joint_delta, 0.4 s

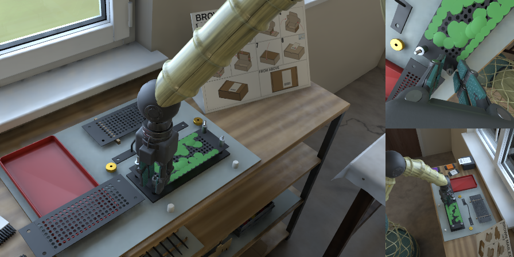R joints 145 1 13 114 -15 -33 105, 665 -111 64, 0 1 -100, -99 -14 0, 30. Torso joints 526. Base. Camera 283 406 798, 37 -65 -66, -82 -57 9

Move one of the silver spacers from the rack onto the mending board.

R500498499500500500500476 B500500500
